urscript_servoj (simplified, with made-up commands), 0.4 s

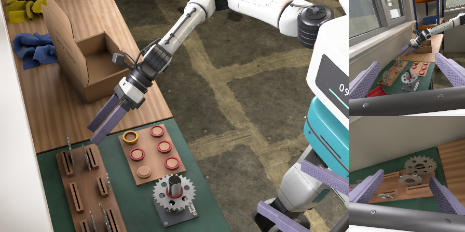R joints 76 69 -87 101 51 -30 -104, 643 -334 110, 81 20 -56, -14 -85 -50, 106. L joints 16 50 14 130 -66 64 -29, 398 145 329, 35 -93 -14, -94 -35 -4, 128. Torso joints 311. Camera 819 542 1099, -29 -62 -73, -91 42 0
right: servoj([1.3255, 1.2128, -1.5223, 1.7631, 0.8974, -0.5199, -1.8141])
right: rq_move(43)
left: servoj([0.2738, 0.8658, 0.2370, 2.2606, -1.1588, 1.1192, -0.5107])
left: rq_move(0)
set_torso([0.311])

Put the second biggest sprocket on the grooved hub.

right: servoj([1.3046, 1.1892, -1.5419, 1.6769, 0.9281, -0.4534, -1.8677])
